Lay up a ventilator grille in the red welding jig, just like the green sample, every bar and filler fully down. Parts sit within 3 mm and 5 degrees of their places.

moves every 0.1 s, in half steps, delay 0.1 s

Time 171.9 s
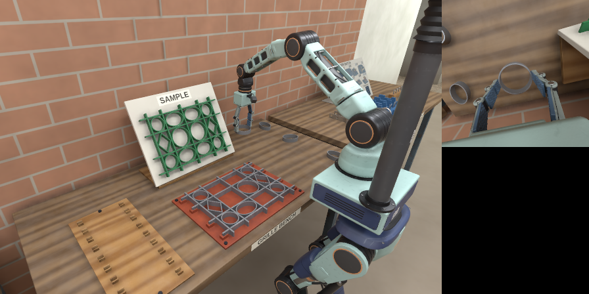C529 R529644561499600501425500433081e570532495

R506502378
R496502377
R491500380
R485500383
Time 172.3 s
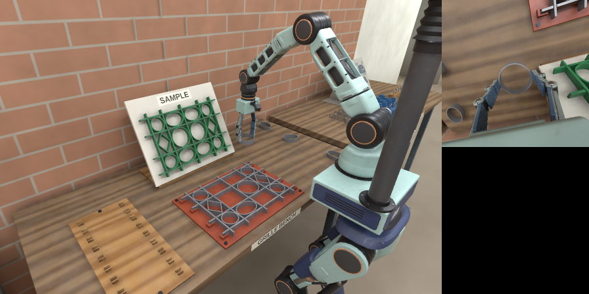C529 R529645538500600501425501433081e571522484

R481500382
R478500382
R477498383
R475498382
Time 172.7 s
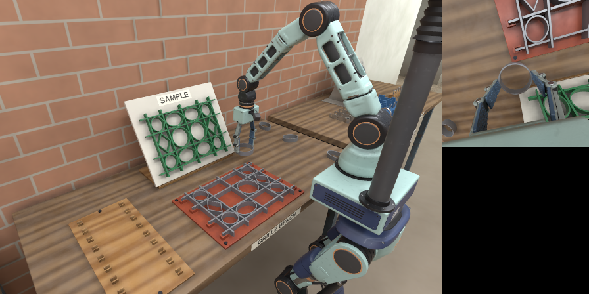C529 R525645512500600501425501433081e572514471

R474500383
R471500383
R470498385
R471498383
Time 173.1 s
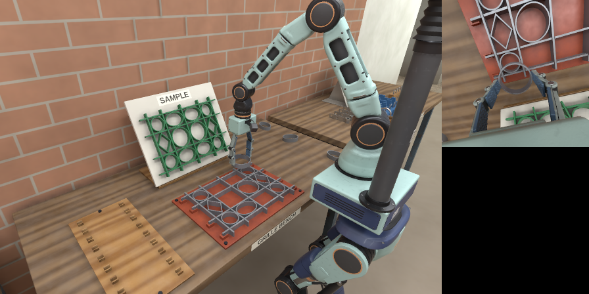C529 R518645484500600501425501433081e571510456

R471500383
R473500382
R473500384
R474502392499500501500
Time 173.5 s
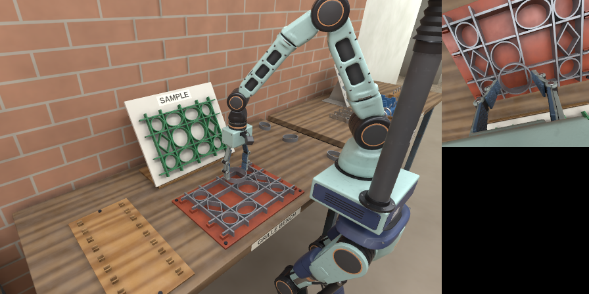C529 R512645458501600501425501434081e569509445

R477508406
R483516431
R489520456
R495514479
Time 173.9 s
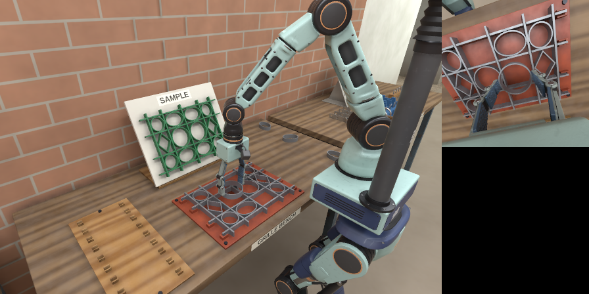C529 R509648442500600501425501434081e566511439

hold
R500500500
hold
hold
R501502501
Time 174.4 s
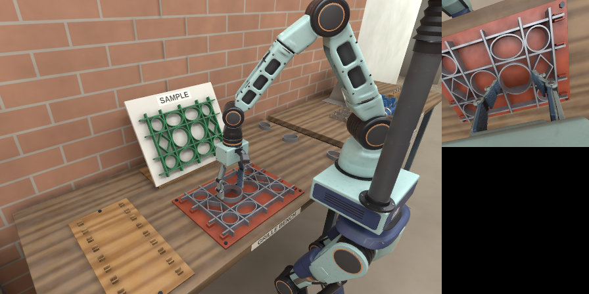C529 R508649442500600500425500434081e565511439

R501504501
R501506501500500497500
R501508501
R500508500500500500500
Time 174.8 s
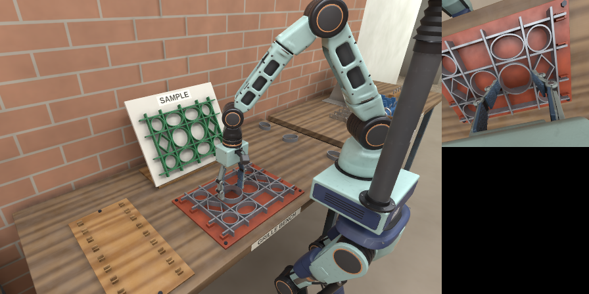C529 R509650442501600500425501434081e564512439

R500508500
R500508500
R500508500
R500508500
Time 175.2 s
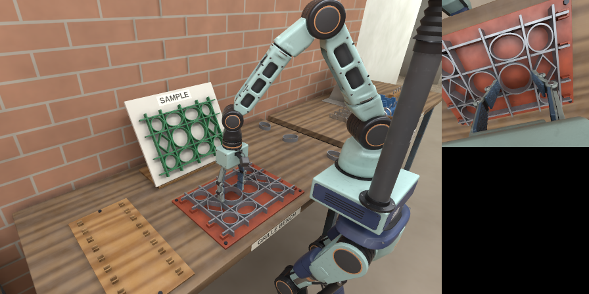C529 R509652442501600500425501434081e563513439

R500508500
hold
hold
hold
R500500500500500500517
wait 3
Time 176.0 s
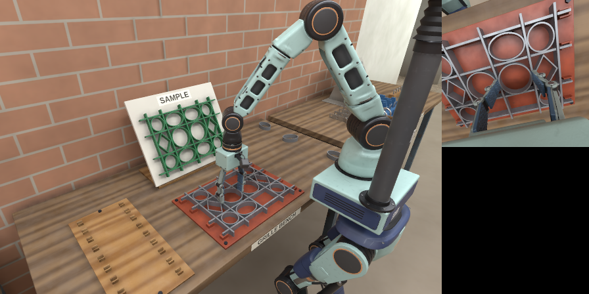C529 R509653442501600500425501434081e562513439

hold
hold
hold
hold
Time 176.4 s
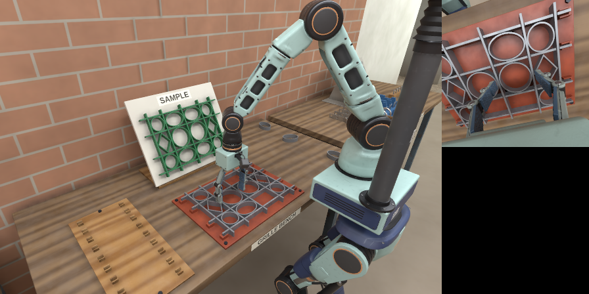C529 R509653442501600500425501434099e562513439

R504488504
R513464513
R530456535
R553468563
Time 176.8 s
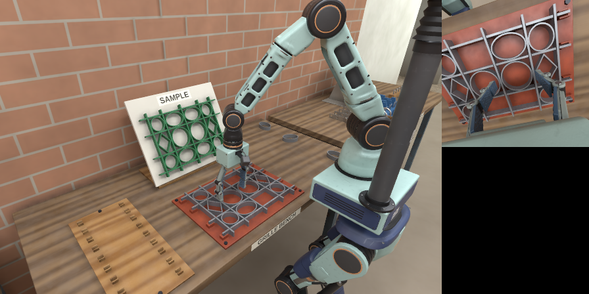C529 R510649443501600500425501434099e565511440

R569484584500502500481
R577494593
R579500596
R579500593
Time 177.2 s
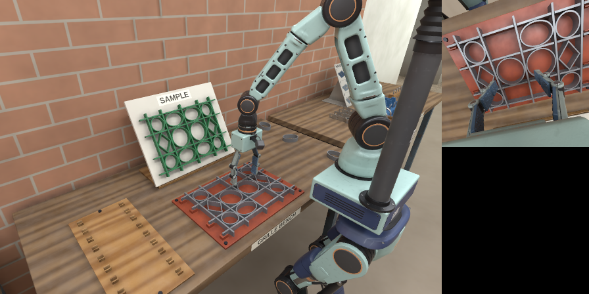C529 R526645462500600500425500434085e578505448

R582500593
R586500589501502499500
R591500585
R595500580
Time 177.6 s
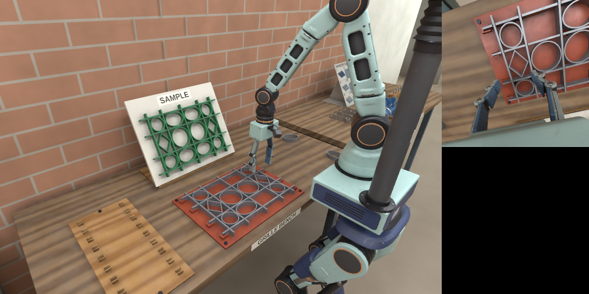C529 R541645480500600500424500435080e585503453

R599500573501502499500
R603502566
R604500562
R608500558
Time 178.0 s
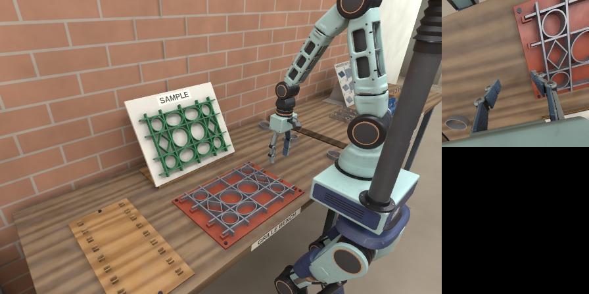C529 R566645497499600500424499435080e595502458

R613500553501502499500
R617500546
R618500542
R618500539
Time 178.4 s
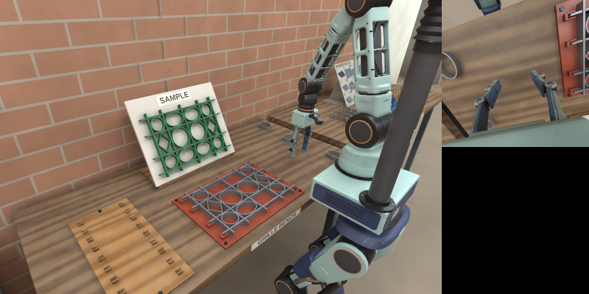C529 R587645507499600500423499436080e601501461

R617500538501502496500
R619500538
R614502535
R608506532
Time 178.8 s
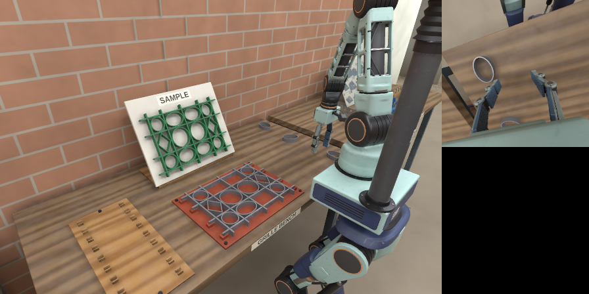C529 R613645515499600500422500437080e608502466

R588512527
R564520520e512516542
R536520512e505514532
R514512505
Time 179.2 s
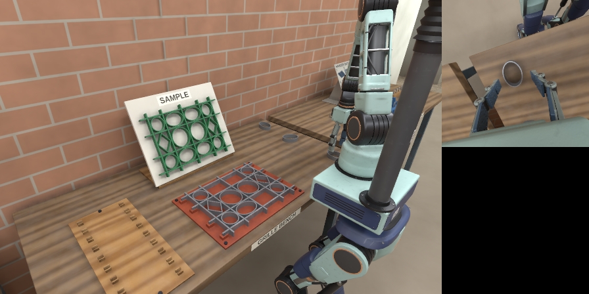C529 R633648521500600500422500437080e613506476

hold
hold
hold
hold
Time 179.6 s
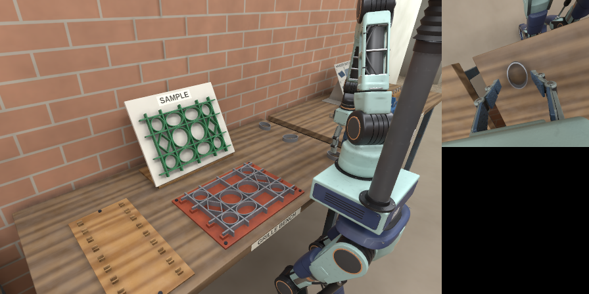C529 R634649521500600500423500437080e613506476

R494516500500502500500
R490530499499504501500
R492534500
R497526500
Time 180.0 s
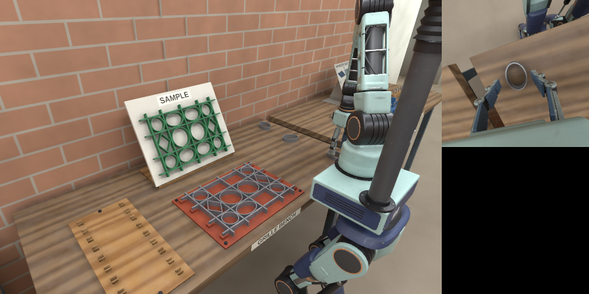C529 R632653521500600500421500438080e613508481

R500516500
R500506500500500500469
hold
hold
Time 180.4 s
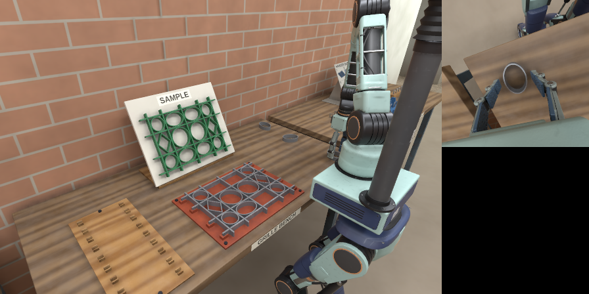C529 R632656521500600499421500438076e614509483

hold
hold
hold
R500494500
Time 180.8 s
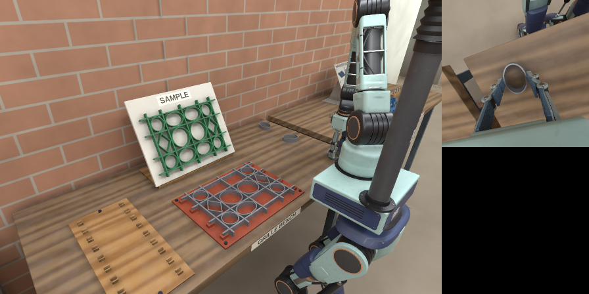C529 R632656521500600499421500438057e614509483

R497472500
R489448497
R455440495500492500500
R415450493500482500500
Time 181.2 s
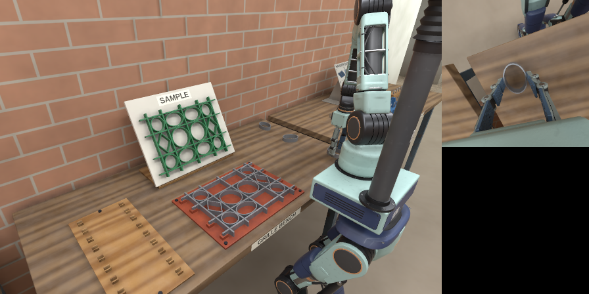C529 R631650521500600500421500438057e612506477

R388472492500472500500
R375490491500466500500
R372500488499460501500
R374500487500456503500
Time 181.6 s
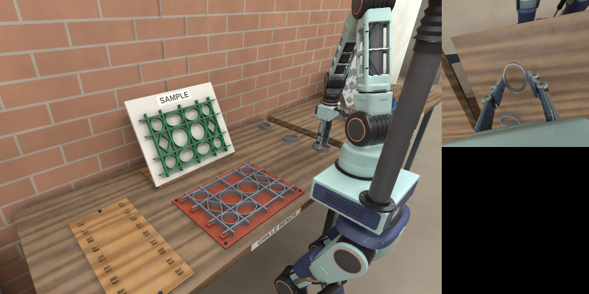C529 R606643519501600500438501422057e604503467

R377500478500454503500
R376500467500452503500
R385500450500448503500
R393500435500446503500
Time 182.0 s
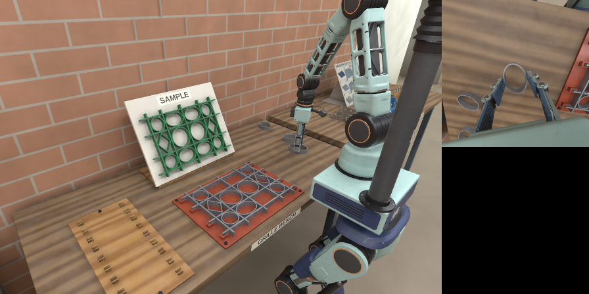C529 R582643515501600500464500407057e599503465

R404500421499446501500
R414500408499448501500
R428498397499448501500
R439498388499448501500
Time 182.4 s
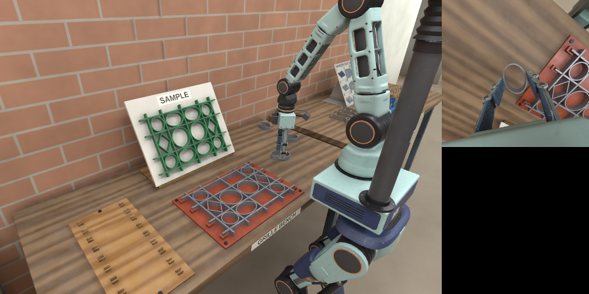C529 R559643495500600501509500400057e594501457

R447498385499450501500
R453500382499452501500
R457500381497458500500
R457500381497460500500
